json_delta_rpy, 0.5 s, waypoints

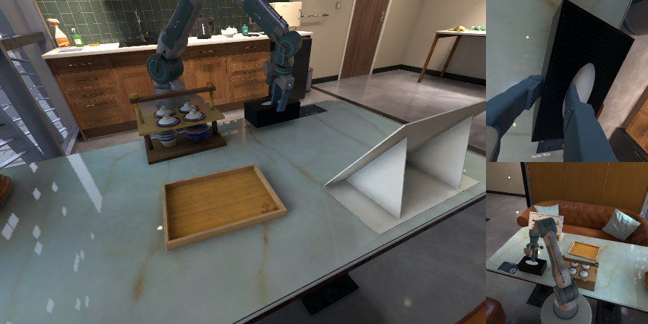R 472 260 842, -28 11 -95, -89 34 31, 39. Base. Camera 1059 -513 1187, -60 57 -56, 71 71 -3

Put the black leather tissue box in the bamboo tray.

{"arm": {"position": {"x": 25.7, "y": -65.1, "z": 25.6}, "rotation": {"roll": -0.1, "pitch": 0.4, "yaw": -24.7}, "grip": 0.00}}
